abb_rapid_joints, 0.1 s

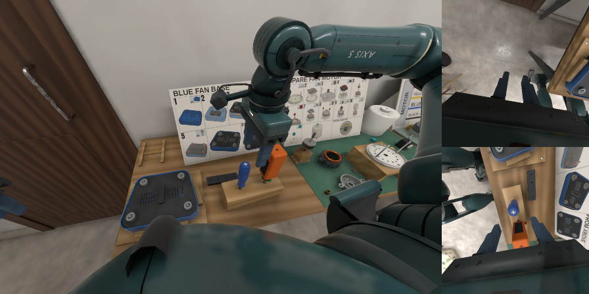R joints 115 55 -93 133 -68 92 -8, 306 -181 243, 0 1 -100, 100 -6 0, 64. L joints 118 78 -121 108 94 -85 -158, 398 402 145, 0 1 -100, -12 -99 -1, 27. Torso joints 352. Base. Head -19 46. Camera 105 -27 501, 66 -23 -72, -33 -94 0
T_ROB_R: MoveAbsJ [114.9,55.1,-93.0,133.1,-67.7,92.5,-8.2], vmax, fine, tool0;
T_ROB_R: g_MoveTo 63.6;
T_ROB_L: MoveAbsJ [118.3,77.7,-121.1,108.4,94.3,-85.4,-158.2], vmax, fine, tool0;
T_ROB_L: g_MoveTo 27.2;
Set_torso [351.9];
Set_base [0.0,0.0,0.0];
Set_head [-19.3,45.8];

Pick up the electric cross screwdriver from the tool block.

T_ROB_R: MoveAbsJ [117.9,61.7,-92.6,132.1,-65.2,97.1,-14.6], vmax, fine, tool0;
T_ROB_L: MoveAbsJ [118.3,77.7,-121.0,108.3,94.3,-85.4,-158.3], vmax, fine, tool0;
Set_base [-0.3,-0.1,0.0];
Set_head [-19.2,45.7];
